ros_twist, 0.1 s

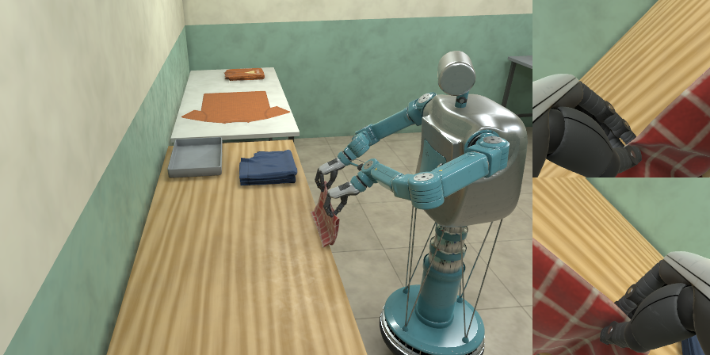R 532 -96 134, 17 0 -99, 99 0 17, 0, tips 15 37 126, 21 52 126, 4 52 126. L 535 100 138, 17 0 -99, -99 0 -17, 0, tips 17 -38 123, 20 -54 125, 4 -53 124. Base. Camera 873 1469 1018, -6 -88 -46, -100 8 -2

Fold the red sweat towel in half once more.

right_twist: {linear: {x: -0.014, y: 0.001, z: -0.025}, angular: {x: 0.00, y: 0.00, z: 0.00}}
right_gripper: {position: 0.000}
right_thumb: {thumb_x: 0.000, thumb_y: 0.000, thumb_z: 0.000}
right_index: {index_x: 0.000, index_y: 0.000, index_z: 0.000}
right_middle: {middle_x: 0.000, middle_y: 0.000, middle_z: 0.000}
left_twist: {linear: {x: -0.022, y: -0.001, z: -0.019}, angular: {x: 0.00, y: 0.00, z: 0.00}}
left_gripper: {position: 0.000}
left_thumb: {thumb_x: 0.000, thumb_y: 0.000, thumb_z: 0.000}
left_index: {index_x: 0.000, index_y: 0.000, index_z: 0.000}
left_middle: {middle_x: 0.000, middle_y: 0.000, middle_z: 0.000}
cmd_vel: {linear: {x: 0.000, y: 0.000}, angular: {z: 0.00}}
